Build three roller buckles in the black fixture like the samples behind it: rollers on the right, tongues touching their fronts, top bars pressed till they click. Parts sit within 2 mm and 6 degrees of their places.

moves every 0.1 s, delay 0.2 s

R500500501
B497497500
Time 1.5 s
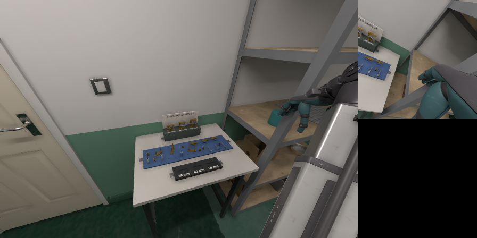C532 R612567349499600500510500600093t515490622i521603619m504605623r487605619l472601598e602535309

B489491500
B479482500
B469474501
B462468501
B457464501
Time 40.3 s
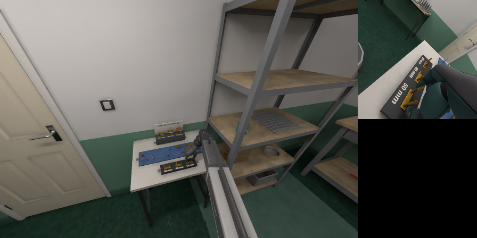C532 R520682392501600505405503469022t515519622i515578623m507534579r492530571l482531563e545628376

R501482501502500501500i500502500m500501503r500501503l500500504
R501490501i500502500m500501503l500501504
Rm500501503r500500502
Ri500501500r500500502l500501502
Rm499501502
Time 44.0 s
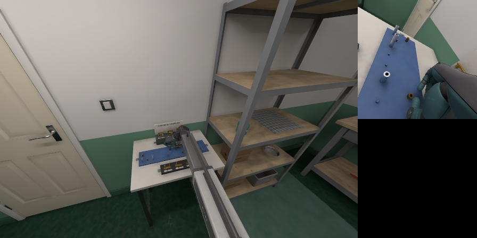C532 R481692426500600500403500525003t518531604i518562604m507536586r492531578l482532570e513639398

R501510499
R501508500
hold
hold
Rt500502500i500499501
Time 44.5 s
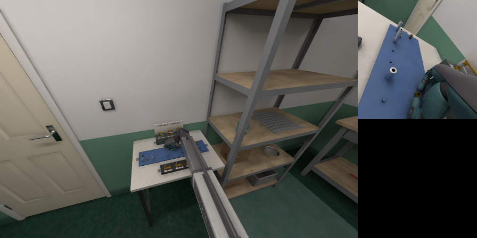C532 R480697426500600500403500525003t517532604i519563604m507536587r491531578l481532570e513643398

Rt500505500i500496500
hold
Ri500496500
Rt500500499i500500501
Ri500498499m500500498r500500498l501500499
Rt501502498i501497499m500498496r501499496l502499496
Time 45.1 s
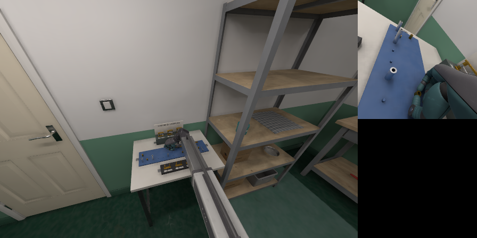C532 R480697426500600500403500525000t517536604i519560604m507536587r491531578l481532570e513643398

Rm500498496
Rt500504499i500496499m500498496r500499496l502500496
Rm500498496r500499496l502500496
Rm500498496r500499496l501499496
R502499500i501497499m500499496r500499496l501499496
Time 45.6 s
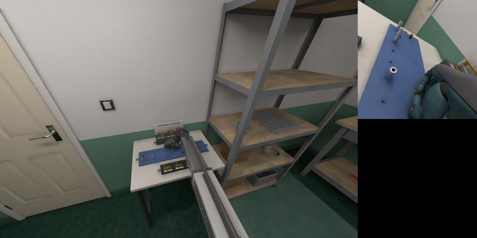C532 R480697426500600500403500525000t517536604i519558603m507534581r492530573l483531565e513643398

R502490499m500499496r500499496
R501480496m500499496r500499496
R499477482i500496498m500500497r500500496l500501499
R496479466
R495484454t501504498m500501498r500500497
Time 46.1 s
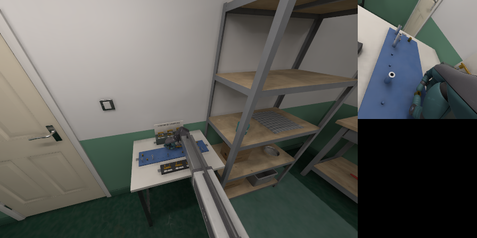C532 R480692424500600500403500525000t517536604i519558604m507532576r492529569l484530560e513640397

R494491450
R494494448
R494494449
R495494450
R495495454
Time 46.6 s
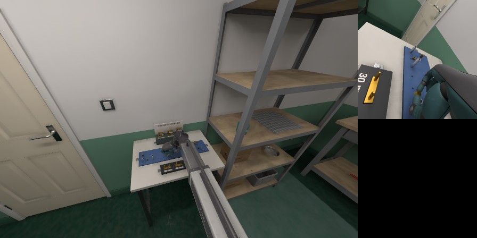C532 R477685396500600501403500525000t517536604i519558604m507533573r492529567l483531559e511633369

R496498464
R497501477
R500501489
R501500497
hold
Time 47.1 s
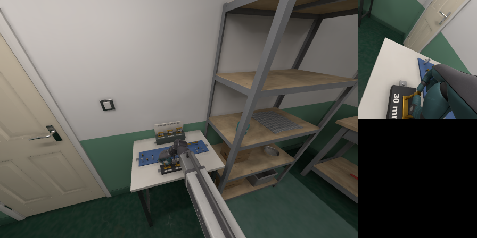C532 R475684380500600500403500525000t517536604i519558604m507533573r492529567l483531559e510632353

hold
R501502501
R501503500
R501504500
R501506501
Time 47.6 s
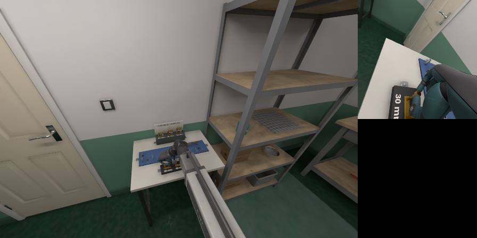C532 R475685380500600500403500525000t517536604i519558604m507533573r492529567l483531559e510632353

R501511501
R501516500
R501518500
R501517501
R501511501
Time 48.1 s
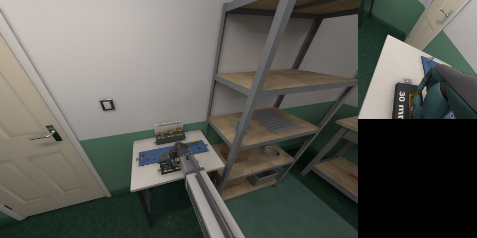C532 R475690380500600500403500525000t517536604i519558604m507533573r492529567l483531559e510636353

R501504500
hold
hold
Rt501503499i501497499
Rt500501500i500499500r500500499l501500500
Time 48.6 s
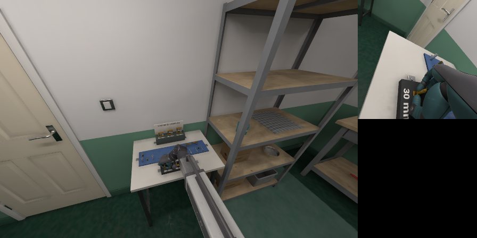C532 R475694380500600500403500525000t517536604i519558604m507533573r492529567l483531559e510640353

Rt500499500i500501500r500499500l501500500
Rr499500500l500500501
Rt500499500i500501500r500501500l500500501
Rt500499500r500501500
Rt500496499i499503500r500500499
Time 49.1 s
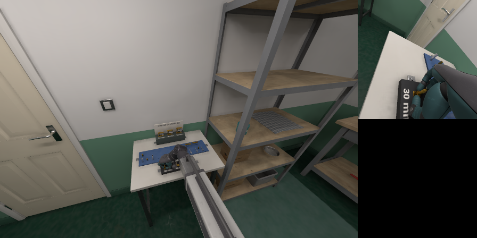C532 R475694380500600500403500525000t517535604i519560604m507533573r492529568l483531559e510640353

Rt500496500i499504500
Rm500501503r500500502l500500502
Rr500500505l499501504
R500498501m500500507r500500505l499501505
R501489501m500501507r499502507l500501507
R501478502m500501504l500501506
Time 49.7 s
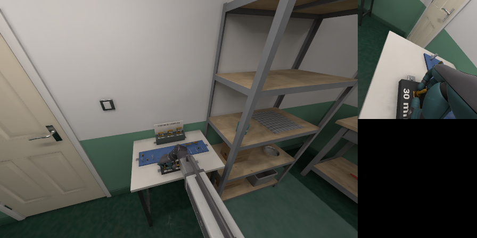C532 R475694380500600500403500525003t518531604i518564604m507534576r492529571l482531562e510640353

R502469507m500501503r499502504l500501505
R503467516m499501503r500501502
R505481531
R506496545m500501503l500500501
R506507551m500501503l500500501
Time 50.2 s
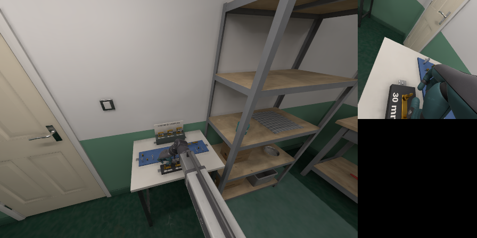C532 R475681384500600500403500525003t518531604i518564604m506535583r491531578l482533569e510629359

R507509550m500501503
R507509540500500500500
R505506529m500501501
R503503516
hold
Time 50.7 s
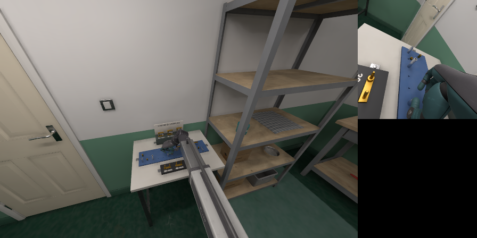C532 R478684406500600499403500525004t517531604i518564604m506536587r491531578l482532570e511632379

hold
hold
R500508496
R500516493
R500518495
